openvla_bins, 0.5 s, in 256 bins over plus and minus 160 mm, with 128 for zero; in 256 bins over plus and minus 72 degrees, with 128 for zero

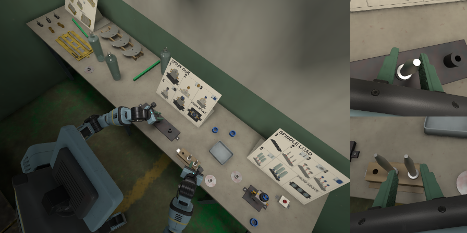R 116 286 1068, 28 -31 91, 90 42 -13, 36. L -100 -1 1234, 59 8 81, 40 84 -37, 32. Base. Camera 1190, 7 -43 -90

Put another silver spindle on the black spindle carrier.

129 129 131 128 128 128 83 124 128 123 128 128 128 84 128 128 128
